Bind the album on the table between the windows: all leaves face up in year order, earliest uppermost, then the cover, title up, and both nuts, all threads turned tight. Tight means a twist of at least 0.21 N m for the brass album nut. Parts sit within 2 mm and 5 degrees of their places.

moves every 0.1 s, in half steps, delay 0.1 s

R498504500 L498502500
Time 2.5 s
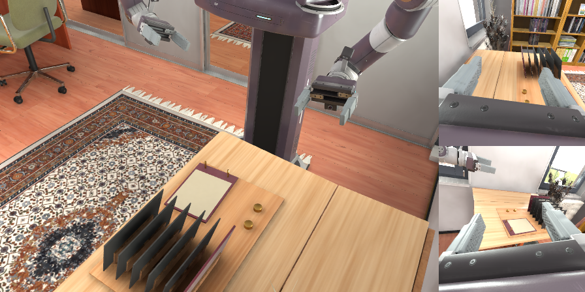C541 R469618496558507419428458445094e420549541 L556622417450507414415514551094e599559440

B501498502
B502493508
B505486515
R494504501 B508479523
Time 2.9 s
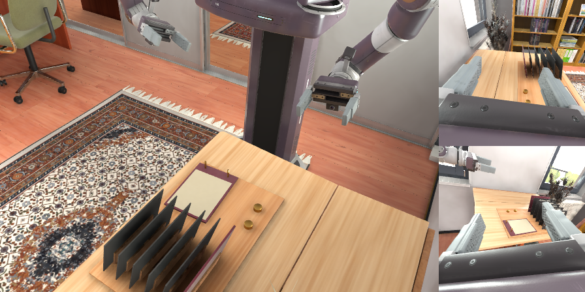C541 R468618495559507419429458444094e420549540 L557622417451507413414514550094e599559440

B511474530
B513470537
B515467543
L502504498 B517462550
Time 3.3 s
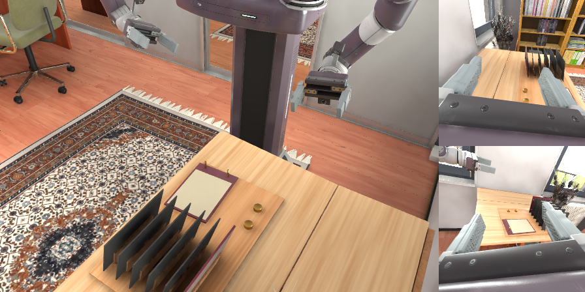C541 R460618491566507425434458438094e410548533 L556622423459506409410514541094e598559450

B520457556
B523452561
B525448566
B527444572
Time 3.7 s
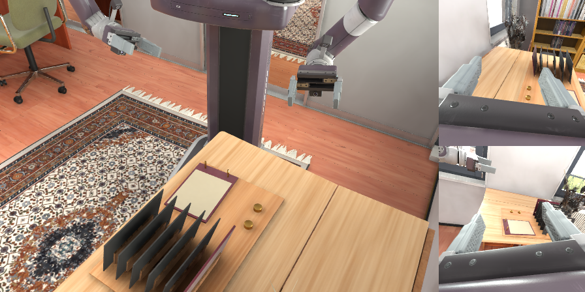C541 R449618483578507438446458428094e393548516 L555622431475506403404514526094e593559464

B529440576
B530437579
B531435581
B532434584
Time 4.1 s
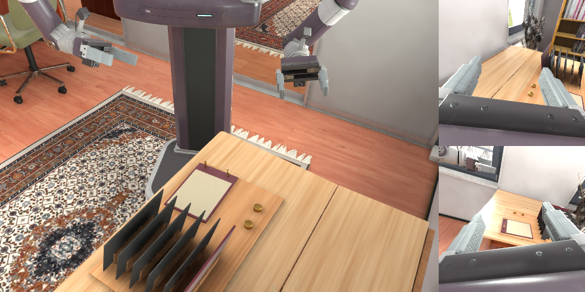C541 R437618469590507457463458417094e375548489 L551622442497507400401514504094e581560482

B533433586
B533433587
B533432586
B533433586
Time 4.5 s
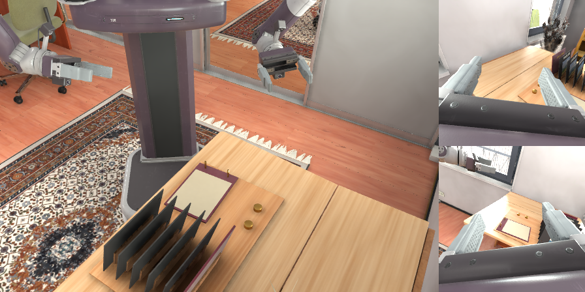C541 R427618450598507481485458411094e362548455 L545622453523506403403514479094e564559499

B533433585
B532434583
B530436580
B529440577
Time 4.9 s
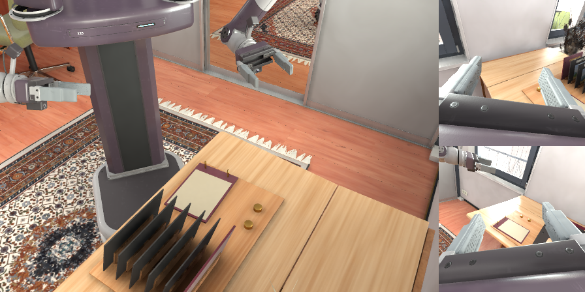C541 R422618430600507505508458410094e358548418 L536622461546507411412514456094e542560511

B528443574
B526446570
B524449564
B521453559
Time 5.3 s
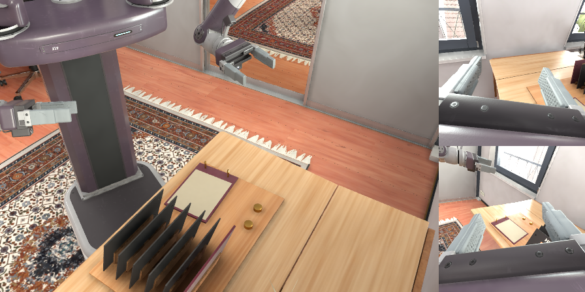C541 R422618412596507526527458413094e363548386 L527622467564507423423514438094e522559517

B519457553
B517462547
B514468540
B511474533
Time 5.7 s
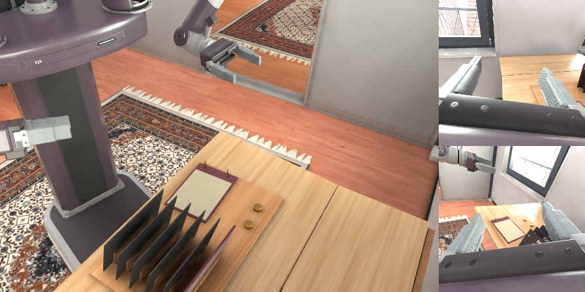C541 R424618399591507540539458418094e370548364 L519622469574506434433514427094e506560518

B509479526
B506485519
B504491511
hold
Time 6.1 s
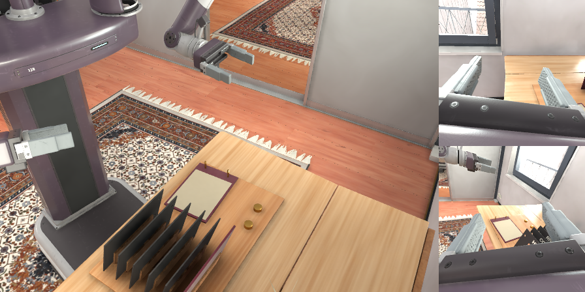C541 R426618393588507547545458421094e375548353 L516622470579507439439514422094e498559518

hold
hold
hold
hold
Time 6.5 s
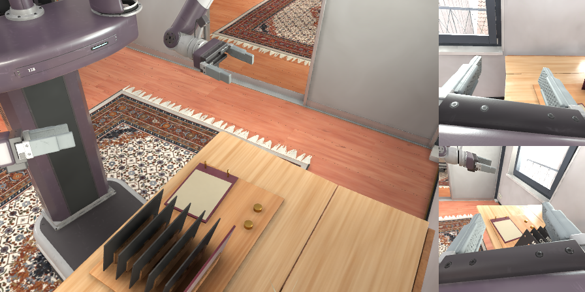C541 R427618394588507547545458421094e375548352 L516622470579507439439514422094e498559518

R505504497501504506460
R513504494500506512460
R524504489501510520460
R530506486502514527460
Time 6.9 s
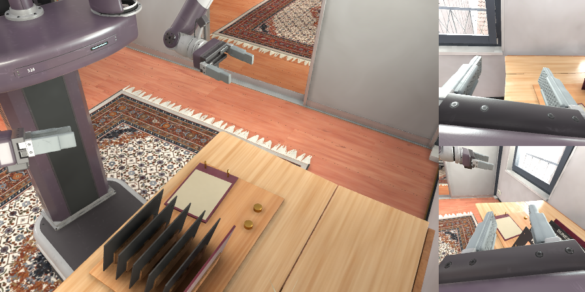C541 R428618392589512544545461420040e377546353 L516622470579507439439514422094e498559518

R535508483502518529461
R535508481502518531500
R535508483504518531500
R533508482504518531500
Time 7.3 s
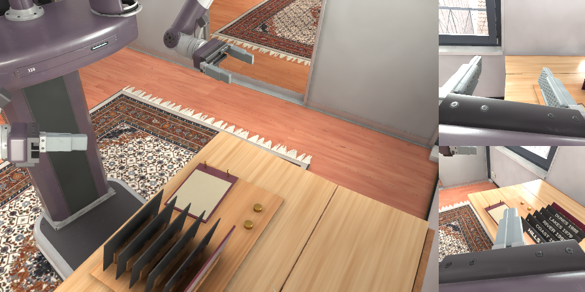C541 R436620389589531534543472414000e385537357 L516622470579507439439514422094e498560518

R533508482502518533500
R533506482502518533500
R531506482502518531500
R531506482502518531500
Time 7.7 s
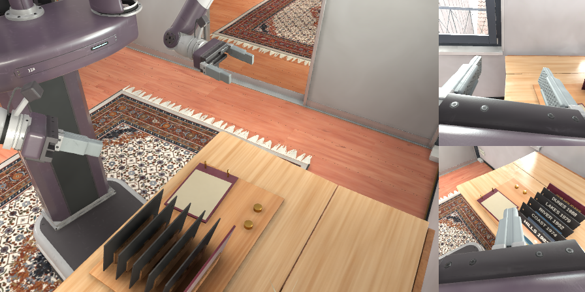C541 R444621385583551524537483409000e395526366 L516622470579507439439514422094e498560517

R528508484502516531500
R526506485502516529500
R520504487501514522500
R513502492502510514500
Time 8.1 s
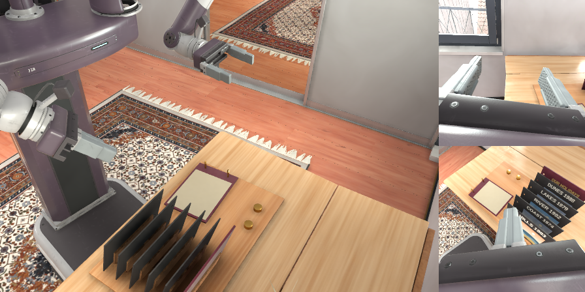C541 R450622382572567515528491405000e402517376 L516622470579507439439514422094e498560517

R505502495501504506500
hold
R498502500
hold
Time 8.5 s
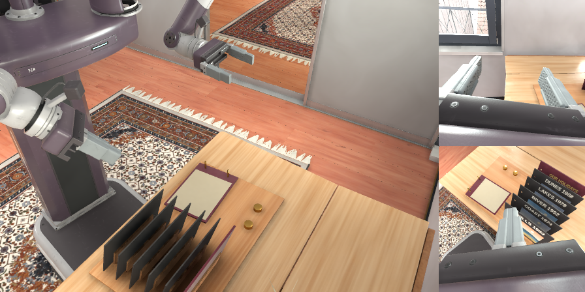C541 R451622381569571514526493404000e405514378 L516622470579507439439514422094e498559518

hold
L498502500502500498500
L499500496505502495500
L501500492512506487500
L504500488519510480500
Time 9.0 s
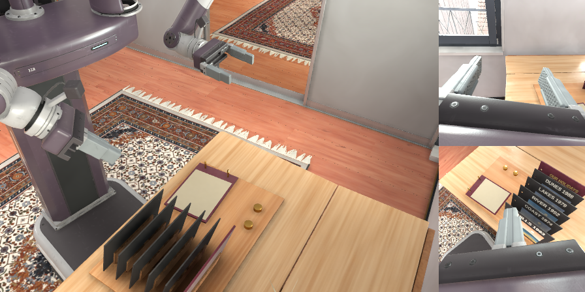C541 R451622381570570514526493404000e405514378 L516622470579506439439516423094e498559517

L504498484524512475500
L505498480529514468500
L505496475534516458500
L506496471539518451500
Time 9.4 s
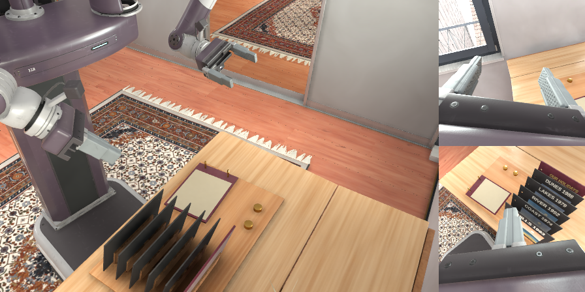C541 R451622381570570514526493404000e405514378 L517622467574504433438540433094e498559515

L507496467544518445500
L505494462547520438500e512484471
L506494458548522430500
L506494454549522422500
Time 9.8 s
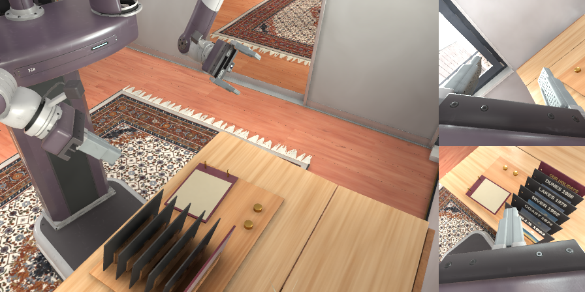C541 R451622381570570514526493404000e405514378 L519620459565498424455579459094e500558509

L505492450550524414500
L501490448549524408500
L499490445546522401500
L498490441543522395500e508482459
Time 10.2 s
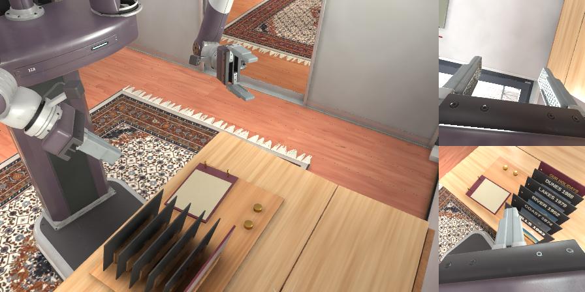C541 R451622381570570514526493404000e405514378 L521619449549493413508600497094e501557502

L496490439539522388500e508482457
L492490438536522384500e504480456
L488488438531522379500
L486486438523522376500
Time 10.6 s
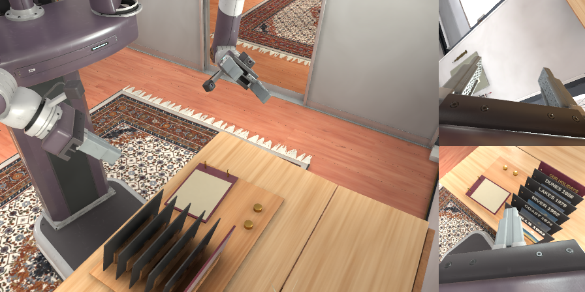C541 R451622381570571514526493404000e405514378 L521616436527490404578560516094e503556492

L486488438515522375500
L484488437509522374500
L480488437503520373500
L478486438497520374500e492480455
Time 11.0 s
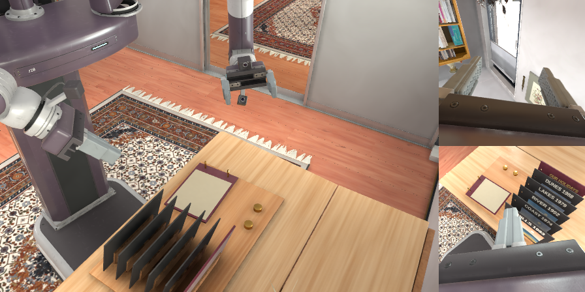C541 R451622381570571514526493404000e405514378 L518613422501491400596473504094e502554483

L478488440492522380500e494480457
L478488442486522383500e493482459
L475488446481522386500
L475486448476522392500
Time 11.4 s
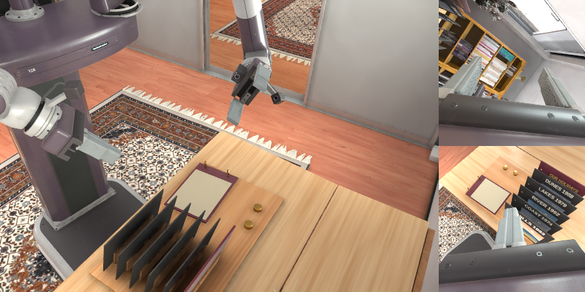C541 R451622381570571514526493404000e405514378 L514610409479495402539408496094e500552473

L474488450473522399500
L474488454472520407500
L475488458471520413500
L477488461470520421500
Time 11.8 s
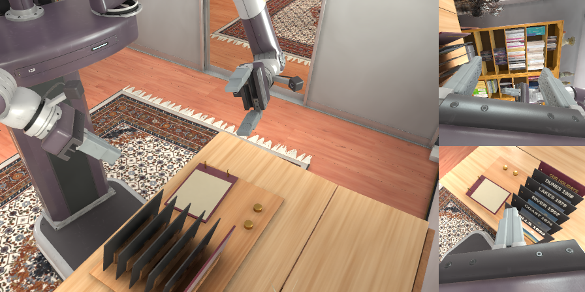C541 R451622381570570514526493404000e405514378 L509608398462501408466407513094e497551466

L479490465471518429500
L480492469474516440500
L483492476477516446500
L485494480478514455500e494488483
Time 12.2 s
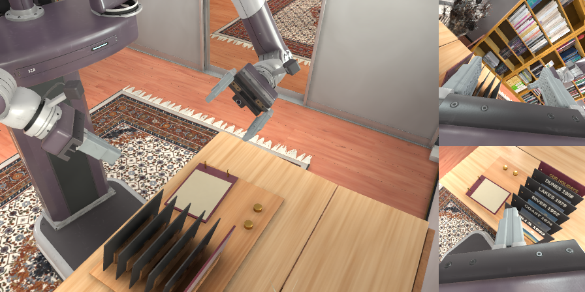C541 R451622381570570514526493404000e405514378 L505605390451506413428441536094e494550461

L488494482483510465500e494488485
L490498486487508474500e493490489
L493498491490506483500e495492493
L494498497493502491500e497492495
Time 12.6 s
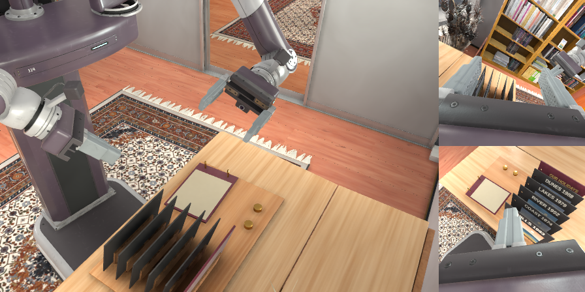C541 R451622381570570514526493404000e405514377 L502604386446510416419468549094e493550458

L498500500499500496500
hold
hold
hold
